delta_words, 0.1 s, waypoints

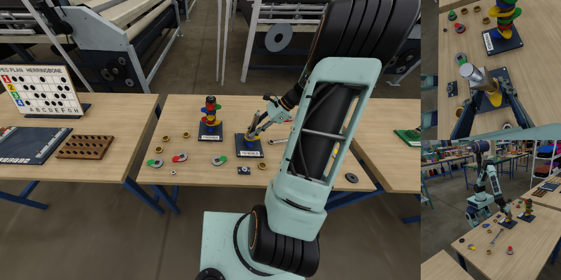R 212 527 480, -51 86 2, 4 0 100, 40. Base. Camera 1487, 0 78 62, 100 0 0

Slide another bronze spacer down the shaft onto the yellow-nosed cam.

R down 17 tipaway 0 close 3 B500500500
